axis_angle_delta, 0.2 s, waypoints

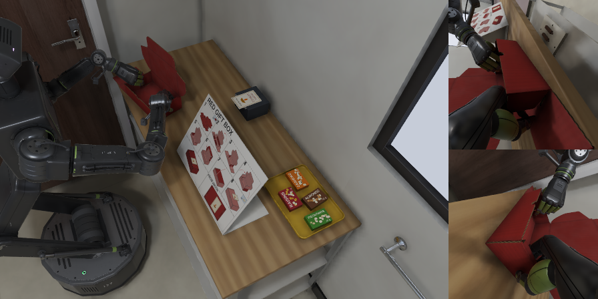R 532 112 37, 54 11 -83, -21 98 -1, 5, tips 15 38 122, 21 58 124, 5 59 124, -13 59 121, -28 60 109. L 474 336 29, 67 22 -71, -31 95 0, 0, tips 15 -41 124, 17 -52 124, 7 -45 62, -10 -43 56, -22 -42 51. Base. Camera 234 -984 1188, 29 54 -79, 90 -44 3

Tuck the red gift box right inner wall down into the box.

right position: 0.1 0.2 -0.4; rotation: 0.71 -0.23 -0.66 0.1; gripper: 0.0; thumb: 0.0 0.6 -0.2; index: 0.0 -0.3 -0.1; middle: 0.0 -0.2 -0.1; ring: 0.0 -0.4 -0.1; little: 0.0 -0.1 0.0
left position: 0.0 0.1 -0.5; rotation: 0.95 -0.31 -0.07 0.3; thumb: 0.9 -2.9 -1.4; index: 0.5 2.3 -1.2; middle: 0.0 0.0 0.1; ring: 0.0 0.0 0.0; little: 0.0 0.0 0.0
base: 0.0 0.0 0.0
